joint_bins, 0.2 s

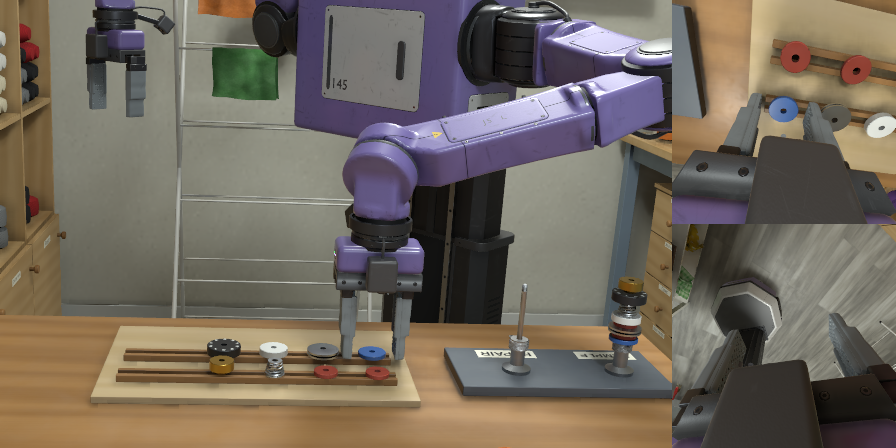R joints 170 -16 -25 131 41 -57 -25, 362 -340 219, 0 0 -100, 0 -100 0, 94. L joints 84 68 77 108 -72 -87 115, 462 311 29, 0 0 -100, 73 -68 0, 48. Torso joints 760. Base. Camera 1221 926 420, -72 -65 -25, -68 73 5

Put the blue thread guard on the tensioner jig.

128 128 128 128 128 128 128 255 128 128 128 128 128 128 128 0 128 128 128 128
